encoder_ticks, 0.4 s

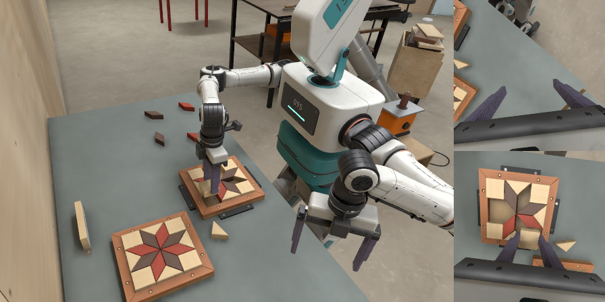R joints 94 1 -83 74 -88 99 -108, 463 50 944, 0 -1 -100, -3 100 -1, 50. L joints 153 85 -126 111 -75 113 -103, 330 441 1028, 0 0 -100, -77 64 1, 128. Torso joints 308. Base. Camera 726 740 1657, -32 -72 -62, -92 38 4
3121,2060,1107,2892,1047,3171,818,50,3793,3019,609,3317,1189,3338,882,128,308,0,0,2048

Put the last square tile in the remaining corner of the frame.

3106,2033,1095,2870,1032,3150,799,40,3793,3020,610,3316,1190,3338,881,128,308,0,0,2048
